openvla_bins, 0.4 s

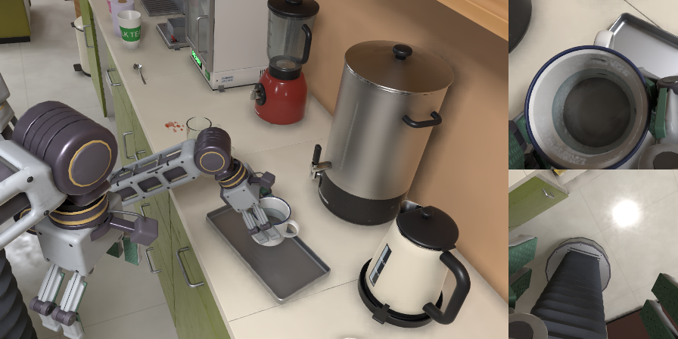R -201 155 619, -8 77 64, -37 57 -73, 112. L 33 117 1104, 50 67 54, -3 64 -77, 83. Camera 873, 8 -76 -64

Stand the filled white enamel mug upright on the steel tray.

128 128 128 128 128 128 255 127 129 128 128 128 128 167
